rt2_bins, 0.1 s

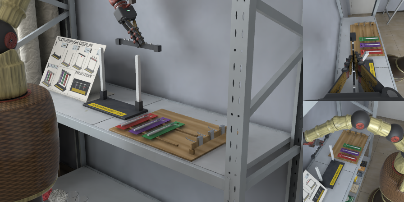R 720 191 318, 14 -60 -79, -98 -21 -1, 5. Base. Camera -355 -1475 707, 53 78 -32, 82 -57 -2

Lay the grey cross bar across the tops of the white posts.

0 124 142 131 128 127 128 255 128 128 128
